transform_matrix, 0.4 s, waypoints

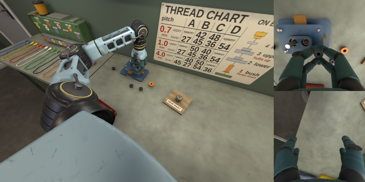R 376 -249 269, -2 0 -100, 66 75 -1, 112, tips 19 -66 131, 19 66 131, -19 66 131, -19 -66 131. L 462 418 89, 0 0 -100, 30 -95 0, 0, tips 19 4 131, 19 -7 131, -19 -5 130, -19 4 131. Base. Head 47 52. Camera 105 55 514, 41 44 -79, 73 -68 0
right matrix: -0.754 0.656 -0.015 0.376 0.656 0.755 0.005 -0.249 0.015 -0.007 -1.000 0.269; gripper: 0.112; thumb: 0.019 -0.066 0.131; index: 0.019 0.066 0.131; middle: -0.019 0.066 0.131; ring: -0.019 -0.066 0.131
left matrix: 0.955 0.298 -0.002 0.462 0.298 -0.955 -0.003 0.418 -0.003 0.002 -1.000 0.089; gripper: 0.000; thumb: 0.019 0.004 0.131; index: 0.019 -0.007 0.131; middle: -0.019 -0.005 0.130; ring: -0.019 0.004 0.131
base: 0.000 0.000 0.000
head: 0.816 0.916

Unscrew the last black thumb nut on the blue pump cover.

right matrix: -0.749 0.663 -0.009 0.375 0.663 0.749 0.000 -0.249 0.007 -0.006 -1.000 0.270
left matrix: 0.107 0.994 -0.006 0.461 0.994 -0.107 -0.001 0.418 -0.001 -0.006 -1.000 0.089; thumb: 0.019 -0.006 0.126; index: 0.019 0.008 0.123; middle: -0.019 0.011 0.122; ring: -0.019 -0.011 0.122
base: 0.000 0.000 0.001
head: 0.815 0.912
